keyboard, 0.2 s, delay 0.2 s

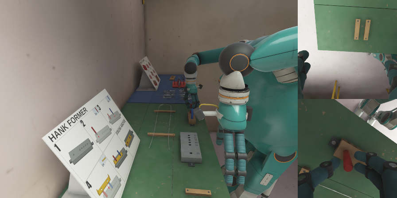R 241 427 1044, 3 100 -6, 45 -7 -89, 24, tips 0 -21 145, 12 20 146, -12 20 146. L 181 291 383, 1 100 -1, 14 0 99, 126, tips 0 75 145, 12 -74 147, -12 -74 147. Base. Camera 494, -1 33 94, 100 3 0

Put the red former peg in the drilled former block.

R> a1 s1
